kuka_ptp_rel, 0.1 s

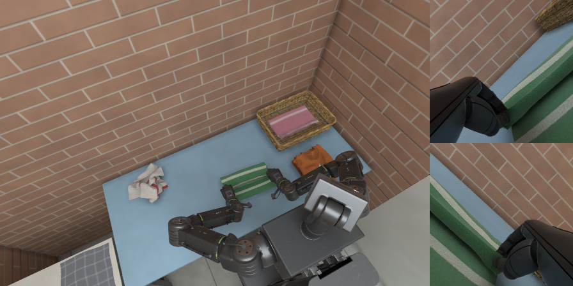R joints 46 46 -103 123 -24 -81 105, 419 -131 45, 40 0 -92, 92 -1 40, 0, tips 13 35 103, 14 48 106, 4 46 105, -10 41 102, -23 42 92. L joints 62 42 -118 119 -20 -74 110, 441 104 46, 39 -6 -92, -91 14 -40, 0, tips 13 -36 102, 14 -49 106, 2 -45 105, -11 -40 102, -24 -42 91. Torso joints 779. Base. Camera -3 291 1328, 50 -16 -85, -42 -91 -7

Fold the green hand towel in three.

L: PTP_REL {A1 -0.03, A2 -0.05, A3 0.05, A4 -0.19, A5 0.01, A6 0.13, A7 0.02}
